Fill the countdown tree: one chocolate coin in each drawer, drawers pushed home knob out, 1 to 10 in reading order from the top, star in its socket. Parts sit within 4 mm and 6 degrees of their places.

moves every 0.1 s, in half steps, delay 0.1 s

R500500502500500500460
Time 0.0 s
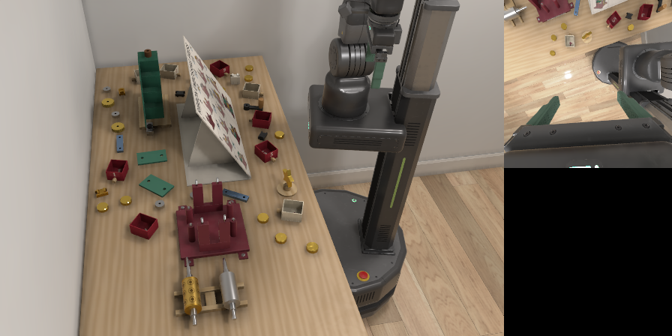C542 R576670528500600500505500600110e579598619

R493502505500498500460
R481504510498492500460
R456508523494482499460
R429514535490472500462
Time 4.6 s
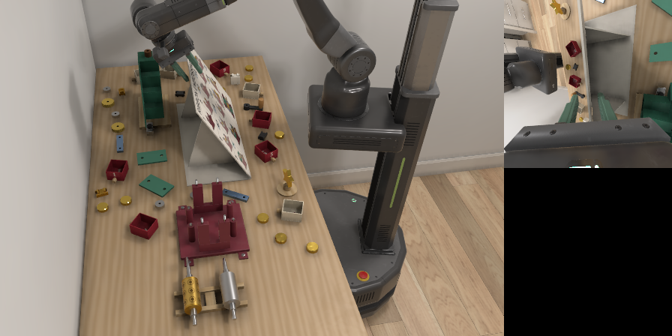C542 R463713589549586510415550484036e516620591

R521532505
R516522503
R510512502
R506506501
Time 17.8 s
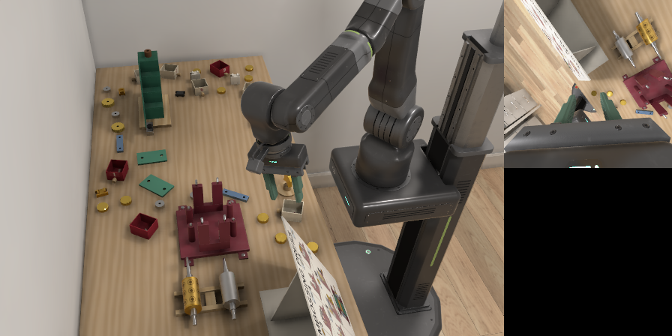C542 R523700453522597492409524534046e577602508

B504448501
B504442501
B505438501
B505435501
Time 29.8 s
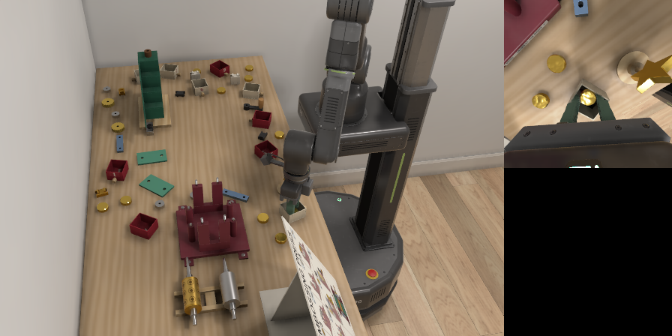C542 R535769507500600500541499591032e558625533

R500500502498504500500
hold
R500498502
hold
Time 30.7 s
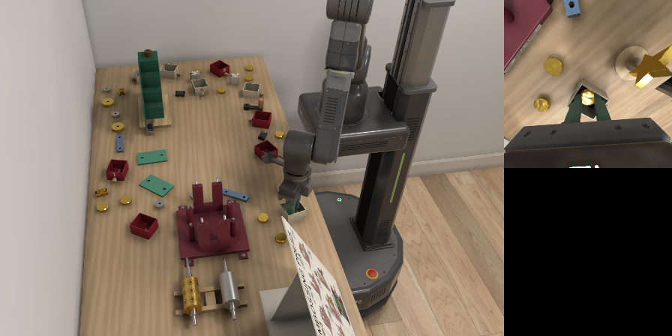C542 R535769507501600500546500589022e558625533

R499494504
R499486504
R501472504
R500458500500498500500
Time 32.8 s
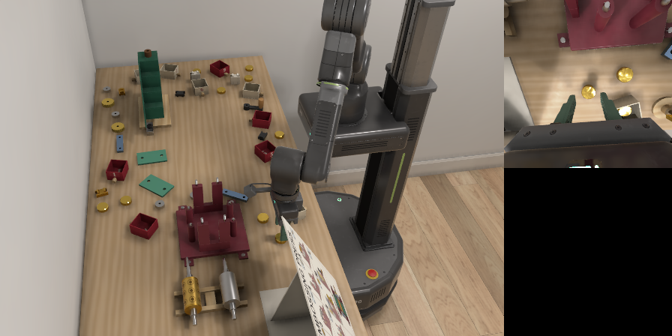C542 R526764484500600500481500598046e556630529

R499532504
R500526502
R500516502
hold
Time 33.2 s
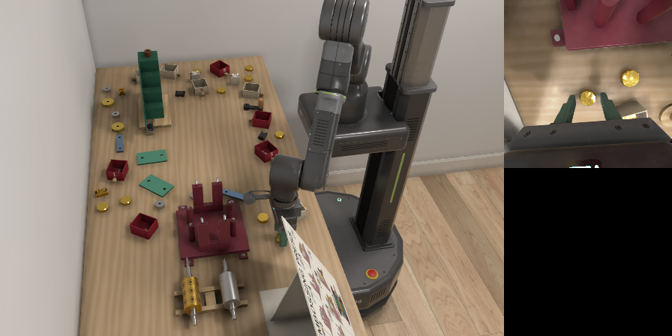C542 R525771484500600500481500598046e554634525

hold
R502498500500500500482
hold
hold
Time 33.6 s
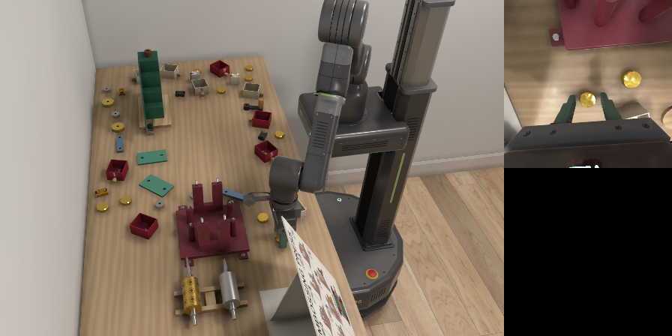C542 R525771485500600500481500598046e554634525

hold
hold
hold
R500492502500500500497
R495480503
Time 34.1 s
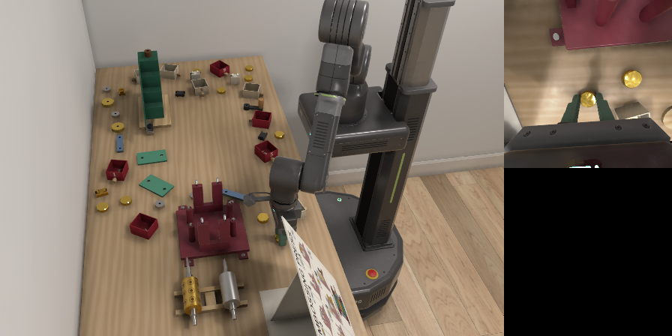C542 R526771484500600500481500598030e554634525

R482460506500498500500
R465442511500496500500
R442428514500492500500
R424422518500490500500
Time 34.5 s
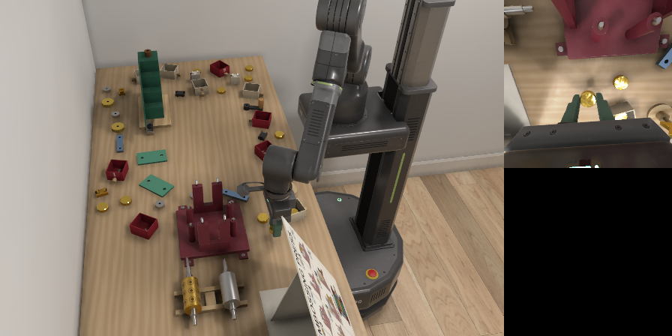C542 R520762486500600500479500598030e553630529

R411424521500490500500
R403432520500490500500
R396452516500488500500
R388472514502488500500
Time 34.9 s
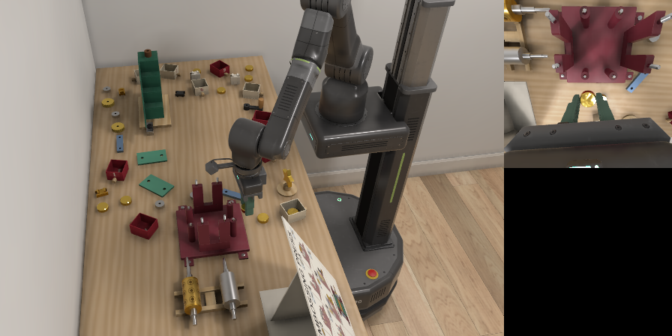C542 R500746489501600500471500596030e546624539

R382488513502490502500
R379496512500490502500
R378498514500488500500
R377500512500488500500
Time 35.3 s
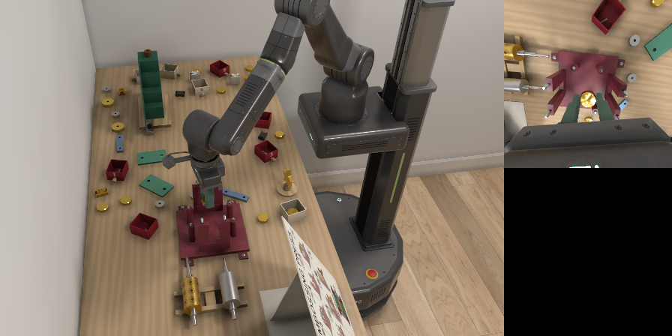C542 R474744492501600500463500593030e532630540

R379504510500490502500
R385512509500490502500
R395530503500490502500
R407548496500490502500
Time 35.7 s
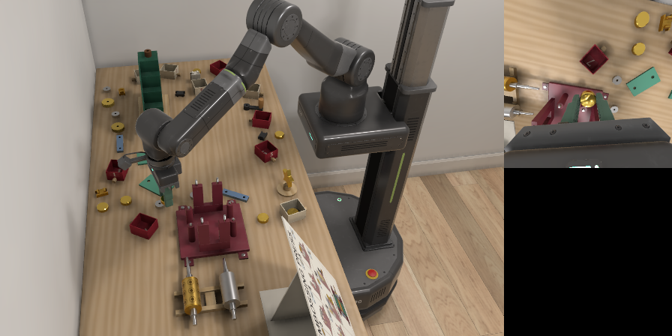C542 R448746493501600501456500590030e517642539

R430560493500492502500
R452560495498494502500
R476542497498496502500
R492520498
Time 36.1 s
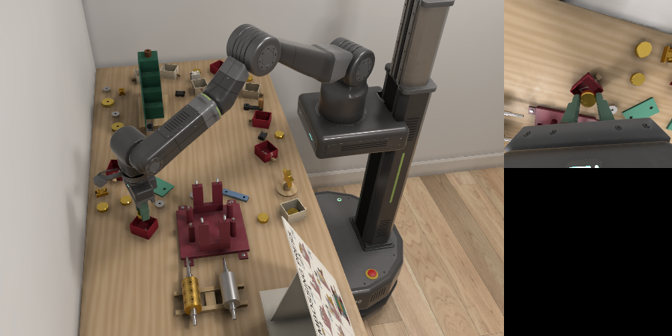C542 R434759492500600500451500587030e506659536

R500506500
hold
hold
hold
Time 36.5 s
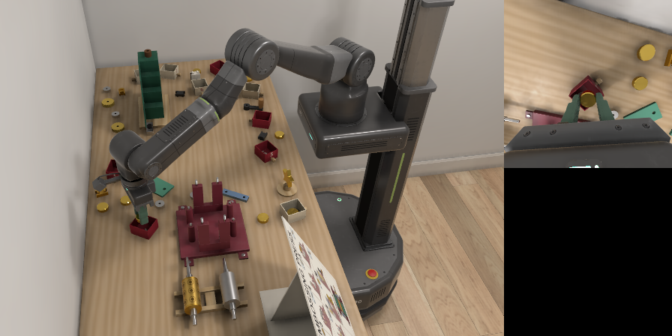C542 R433761492500600500450500587030e505662536

hold
hold
hold
R502496502
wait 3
R504500501
R504502501
R504508499
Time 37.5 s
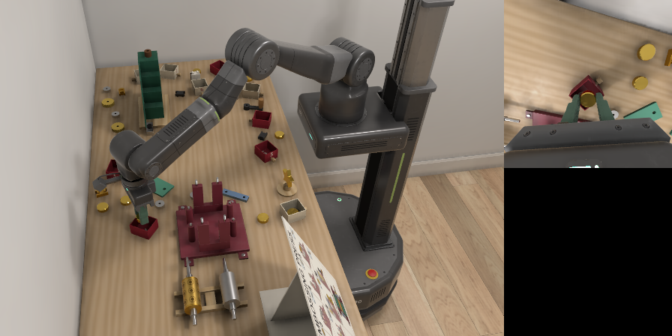C542 R433761492500600500450500587030e505662536

R504512499
R504514499
R502516500
R502520502
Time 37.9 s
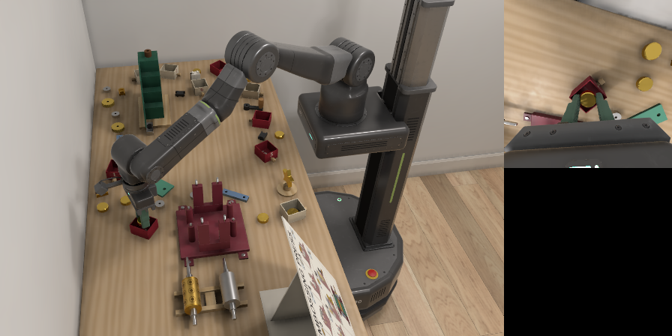C542 R434764491500600500450500587030e505663535

R502520502
R502516502
R502510502500500500505
hold
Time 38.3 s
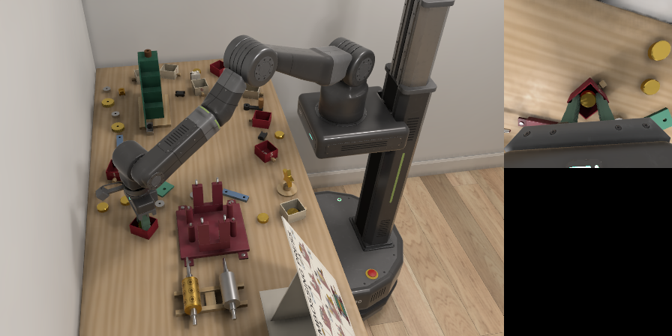C542 R434768491500600500450500587030e504666534

hold
hold
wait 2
R502496500500508500500
R502496500500520500500
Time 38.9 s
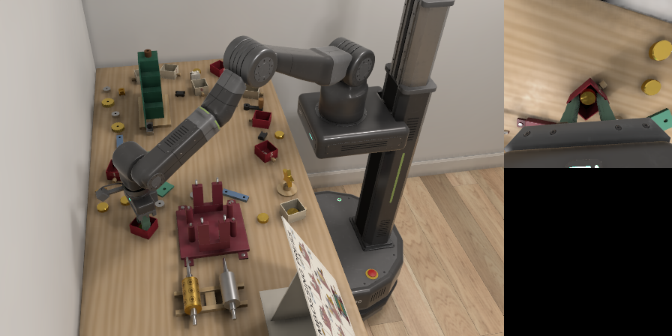C542 R434769491500600500450500587032e504666534

R502494502500540500500
R502494502500558500500
R502496502500568500500
R502498502500572500500
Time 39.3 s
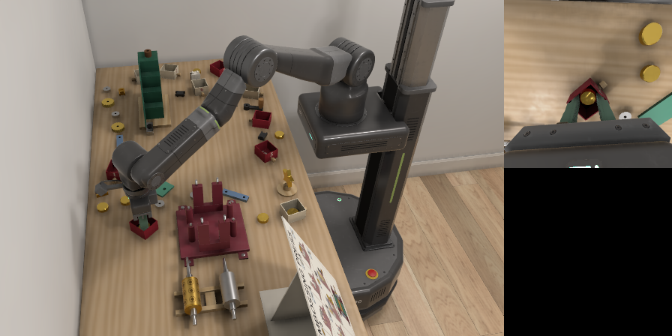C542 R434768491500600500477500597032e504666534

R502498502500572500500
R502496502500572500500
R502498502500572500500
R502498502500574502500
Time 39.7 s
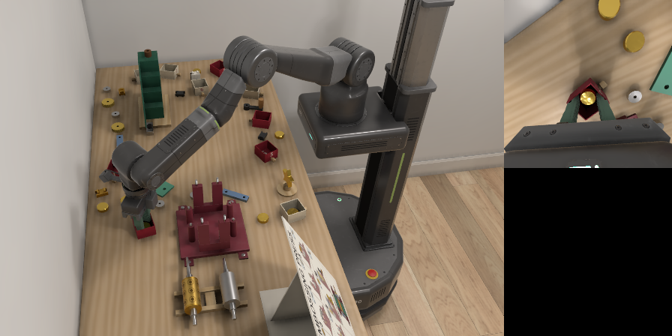C542 R434768491500600500530499595032e504666534

R502498502500574502500
R502496500498572500500
R502500502498570500500
R502502502500564500500
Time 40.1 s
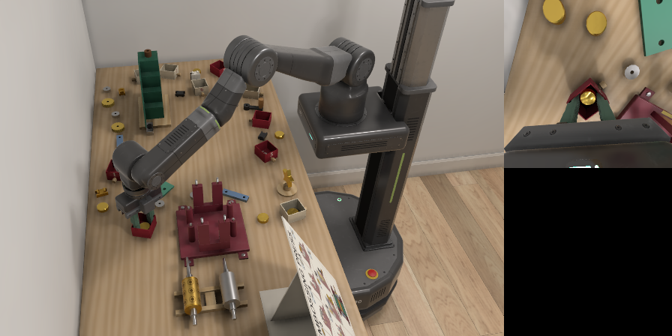C542 R434768491500600500576500565032e504666534

R502500502500546500500
R502500502500528500500
R502500502500514500500
hold
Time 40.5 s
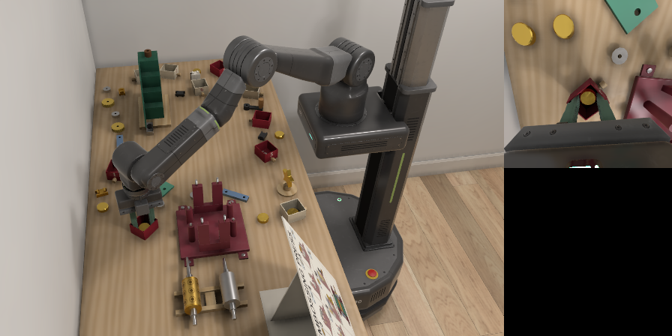C542 R434769491500600500594500534032e504666534

hold
R502498502500500500490
hold
hold
hold
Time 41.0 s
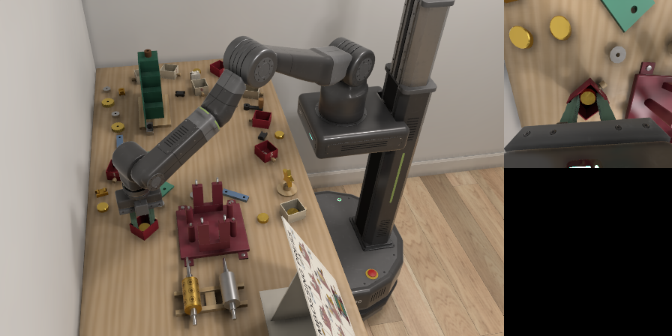C542 R434769491500600500595500532031e504666534

R502496502
R502490502
R502482502
R502468502
